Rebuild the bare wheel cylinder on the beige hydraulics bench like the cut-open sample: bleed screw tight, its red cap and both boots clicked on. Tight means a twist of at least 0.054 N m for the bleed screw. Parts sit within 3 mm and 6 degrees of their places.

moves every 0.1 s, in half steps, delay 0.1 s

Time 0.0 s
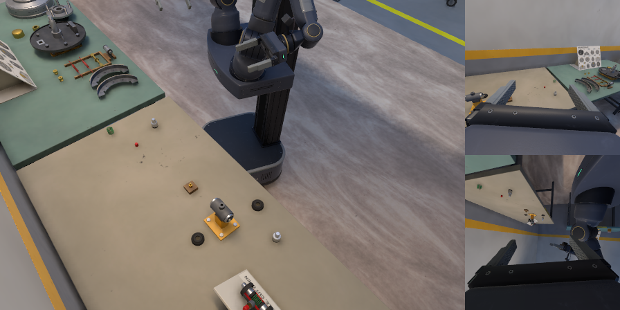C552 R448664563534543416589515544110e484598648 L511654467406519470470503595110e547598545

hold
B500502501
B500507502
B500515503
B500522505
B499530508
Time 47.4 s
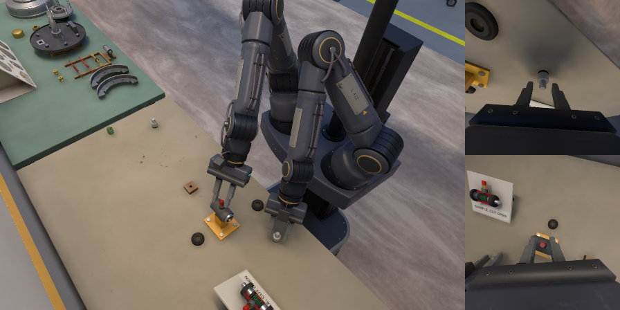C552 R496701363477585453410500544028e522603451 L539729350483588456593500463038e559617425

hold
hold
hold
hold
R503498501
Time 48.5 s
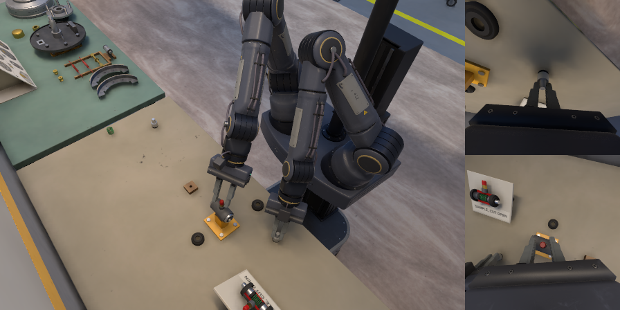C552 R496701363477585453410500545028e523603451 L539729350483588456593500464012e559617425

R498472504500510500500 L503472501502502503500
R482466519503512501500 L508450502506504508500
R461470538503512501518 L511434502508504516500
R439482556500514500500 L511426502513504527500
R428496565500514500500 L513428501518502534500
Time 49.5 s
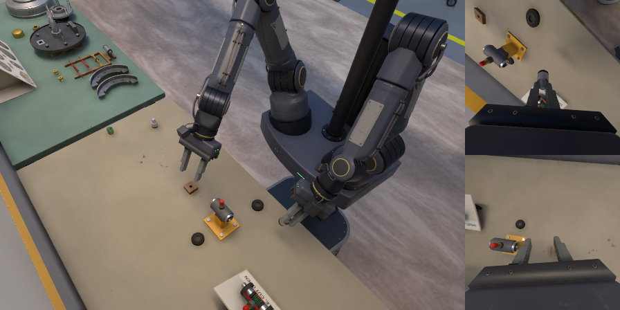C552 R471696385468586460422500562046e518601467 L543703350444581481581548468012e604593399

R422514570500514500500 L496482493539498536500
R423514571500516500500 L493490493536500529500
R424512570501514502500 L491494494533502524500
R423514571501514502500 L486500493533502521500
R423516569498514501500 L478506493538502518500
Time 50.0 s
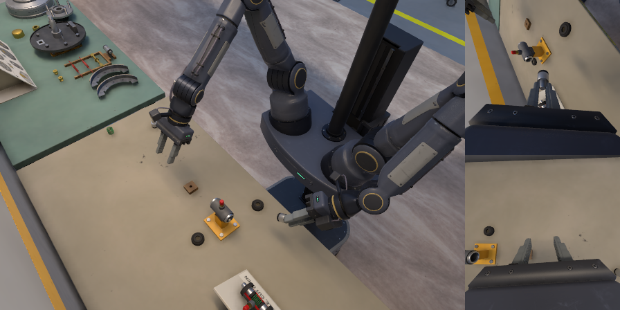C552 R449700404463586465431499572046e512603474 L541699348421562506561579491012e630600366

R423518571498514501500 L467516493546504515500
R421520572500514500500 L455526494554506512500
R423520571501514502500 L443536495557508505500
R426518569499514503500 L436540497554508498500
R423520571498514501500 L426542501548504489500
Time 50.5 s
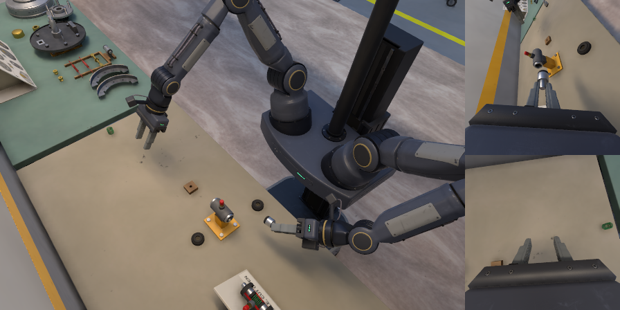C552 R428705423458586470440499580046e503609479 L531705346416543533551582525012e636625333

R424520570498514501500 L424538505540502485500
R423522571499514503500 L432530510532502486500
R424522570499514503500 L447522511523500487500
R426524569498514504500 L466512511513498491500
R426526569498514504500 L480506509506500494500
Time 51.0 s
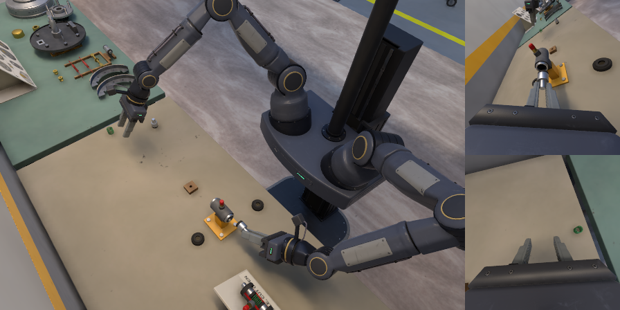C552 R407712441454585475452499587046e493617484 L512715347422537550561562550012e615639319

R428532568499514503500 L488502508
R430536564498514501500 L494498506500500500500
R444538552497514502500 L498498504
R463534535498514504500
R481530518499510503500
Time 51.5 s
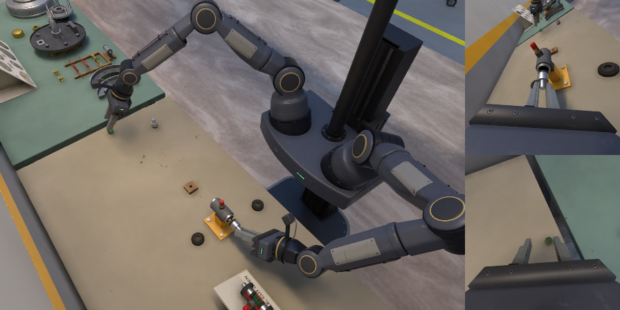C552 R388721458449584480463500593046e483631489 L509716349423538551563559551012e612640319

R496522505499504503500
R503514501
R503508501
hold
R503502501500502500500
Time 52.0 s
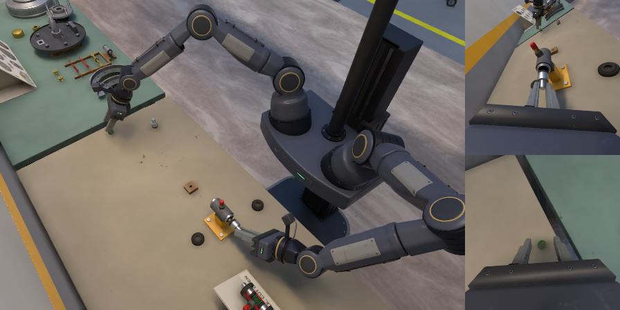C552 R385727461447583482467500595046e480635488 L509716349423538551562559551012e611640319

hold
R502498499
hold
hold
L495498511
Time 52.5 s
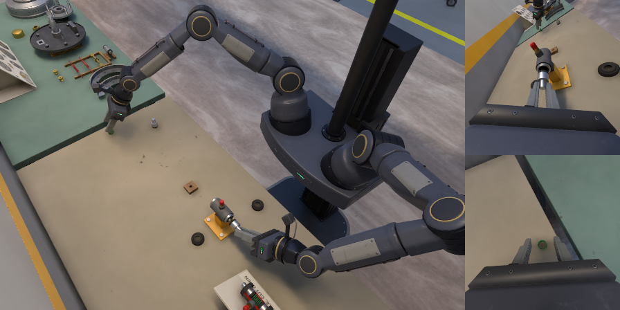C552 R385727461447583482468500595046e480635487 L509716349423538551562559551012e611640319

L488498518
L486498522499500498500
L487498521
L488498518
L488498518
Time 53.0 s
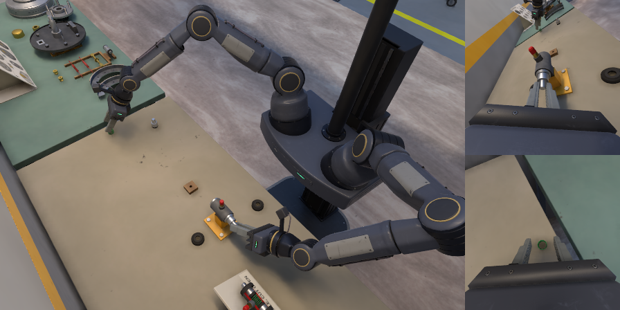C552 R385727461447583482468500595046e480635487 L505716353423539550563559551012e609640318

L492498513
L497498507
L499498503
hold
hold
hold
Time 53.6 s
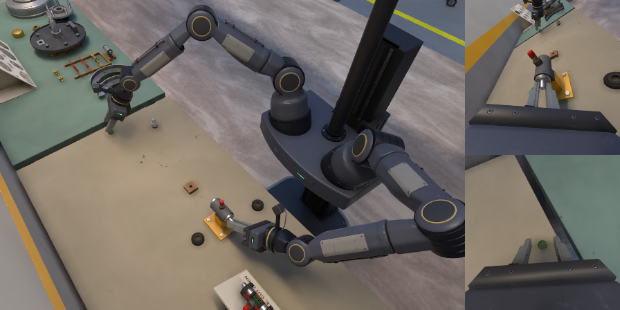C552 R385727461447583482468500595046e480635487 L503716355423539550563559551012e607641318

R502508499 L503498501500500500515
R502518499
R502516499
R503508501
hold
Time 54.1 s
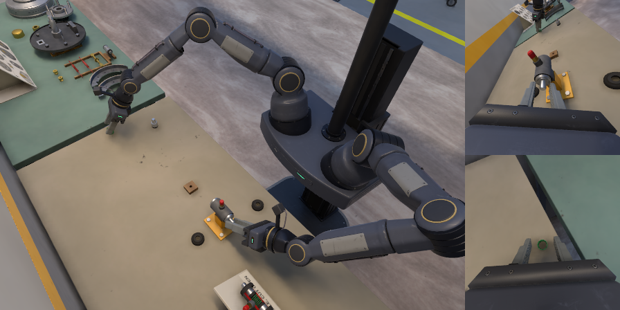C552 R385730460447583482468500595046e479636487 L503715355423539550563558551027e607641318

R503502501
R502500499500500500472
hold
hold
hold
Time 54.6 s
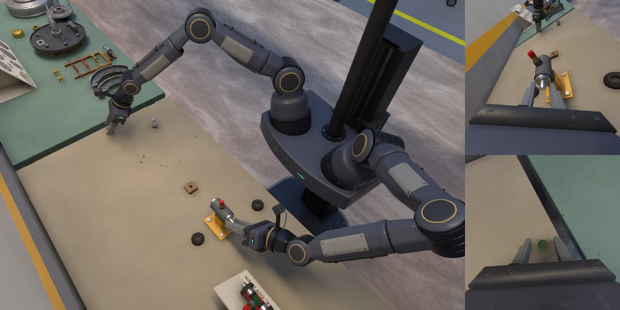C552 R385731460447583482468500595044e479637487 L503716355423539550563558551027e607641318

hold
hold
hold
R501498502500500500494
hold
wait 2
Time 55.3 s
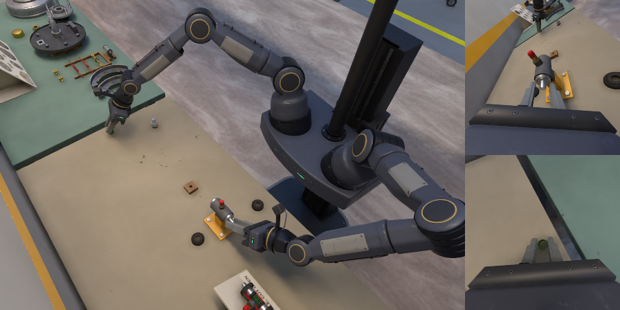C552 R385731460447583482468500595022e479637487 L503716355423539550563558551027e607641318

R504484499496500498500 L511500491495502503500
R509470496493504493500 L520500479489504505500
R527462482484510484500 L530500477474510508500
R546462464476514475500e514480517 L534500482459518511534
R564468452473516470500e517478515 L534504501442526515500
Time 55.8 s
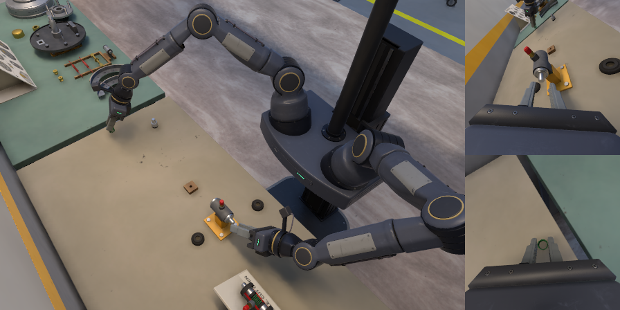C552 R389725457453585477473511596022e481634488 L508716352424542549563568539027e610639319

R576474444473516467500e518474505 L533506521431532515500
R581480438473516467500 L531504535426538516500
R581484438475518466500 L524504539428542515500
R581490438478518464500 L521506542432544514500
R581490438480516463500 L521504542433546511500
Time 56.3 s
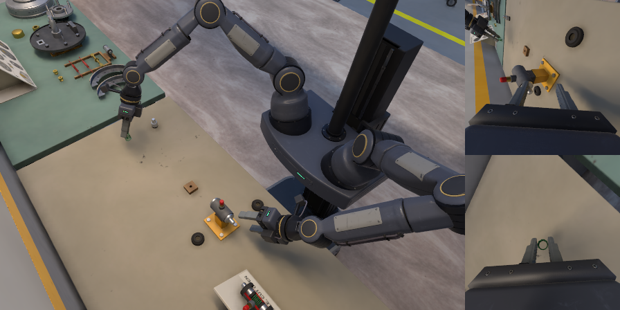C552 R410720441475589462497539592022e486627490 L515717358432561540552579468061e613630324

R581492438482516462500 L521504542433550509500
R585490436482518462500 L519506543435554507500
R583492437484516462500 L516508542438554505500
R583494437486516461500 L516508542440556504500
R581496438488516460500 L516508542442560503500
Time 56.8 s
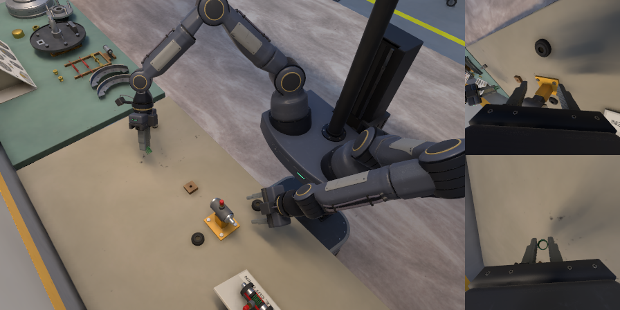C552 R431718424499586450527549583022e488623488 L520720370443577529515544411061e604617335

R578496440490514461500 L517512539447558500500
R580496439492514460500 L516514538456550499500
R583496437492514460500 L516518538466540496500
R583494437494514458500 L514524532477528498500
R581496438495512457500 L512532525484520498500
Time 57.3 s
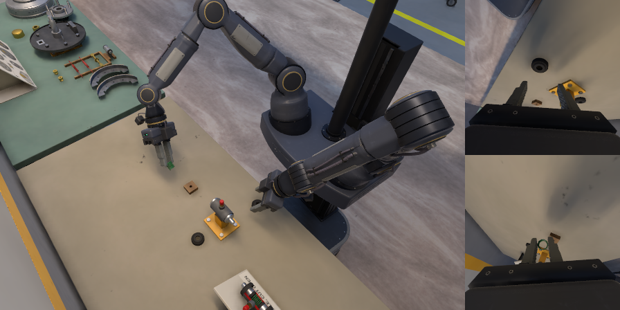C552 R453717407523578441556539573022e487624483 L523724380454587518471505404061e589606354

R582496435497512456500 L509532513492510498500
R582496435498512458500 L504524507497504499500
R582496433500510457500 L504516502
R579496435501508458500 L501510502
R564496445502506467500
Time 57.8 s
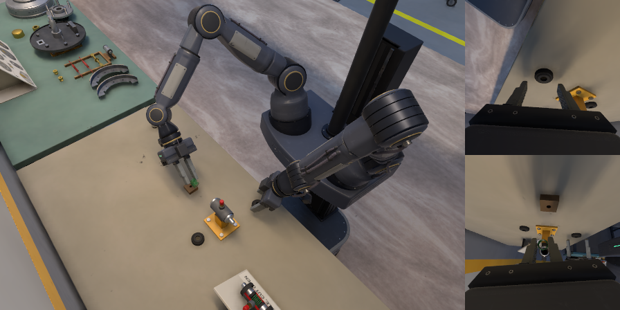C552 R475716389545563437574513566022e484628475 L525731382456588517464500407061e580607357

R553496453502504477500 L502502499
R535496467501502487500 L503500501
R522496478
R511498488501500497500
R507500493
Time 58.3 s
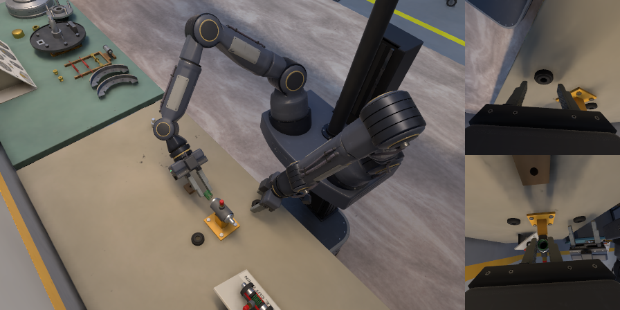C552 R485716379553556436577500564022e482631469 L525731382456588517464500407061e579608356

R505500497
R504498499
hold
hold
hold
R507498493e497506502
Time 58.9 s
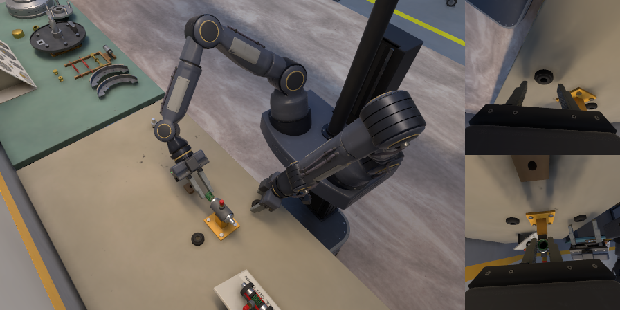C552 R486716378553556436577500564022e482631468 L525731382456588517464500407061e579608356

R513498487498500501500e496508498
R516498484
R516498484
R513498487
R511498491
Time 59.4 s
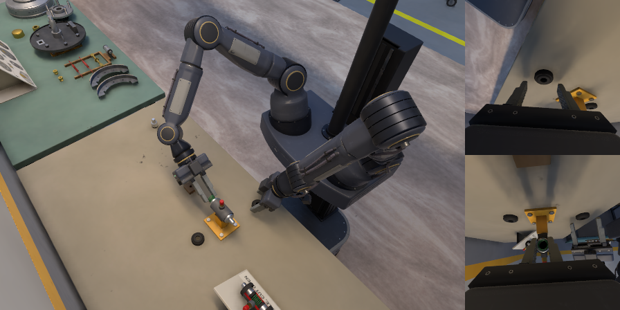C552 R489716375553556436577500564022e482632467 L525731382456588517464500407061e579608357

R508498494
R507500496
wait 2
R501498502
hold
R501498502500500500514 L502500499
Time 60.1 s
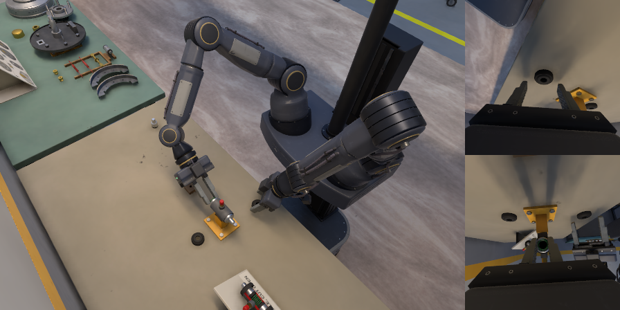C552 R490716373553556436577500564022e482632465 L525731382456588517464500407061e579608357

L502510499
L502520499
L502518499
L503510501
L503504501
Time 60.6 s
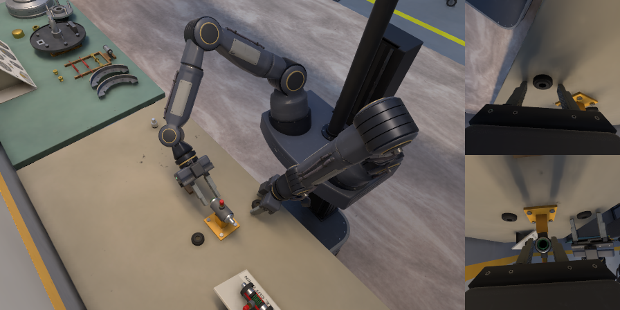C552 R490716373553556436577500564036e482632465 L525735382456588517464500407061e576610355

hold
hold
L501498502500500500468
hold
hold
hold
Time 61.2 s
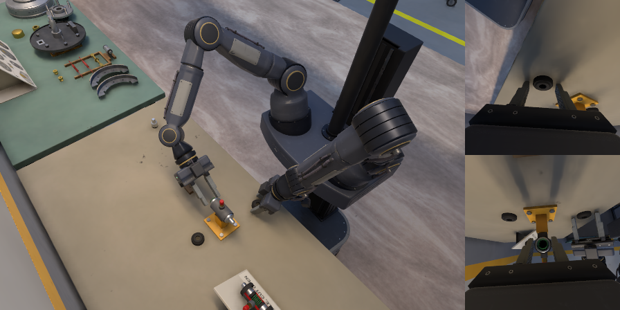C552 R490716373553556436577500564036e482632465 L525735382456588517464500407053e575611355

hold
hold
hold
hold
R493498512502500503500 L502486499503498501500
R483498526506500508500 L501472497507490500492
